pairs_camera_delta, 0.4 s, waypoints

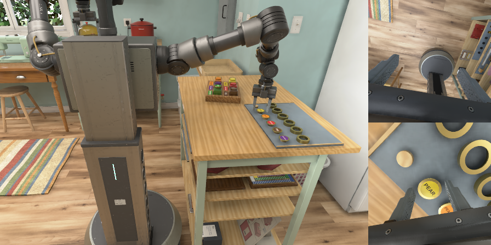R 398 -72 1193, -1 87 49, 95 17 -28, 57. L -550 -506 1322, -1 87 49, 100 -2 5, 110. Base. Camera 1390, 1 -87 -49

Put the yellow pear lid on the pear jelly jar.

R: position x=+0 y=-1 z=+0 grip=-16 | L: position x=+0 y=+0 z=+0 | base forward=+0 left=+0 turn_left=+0.0
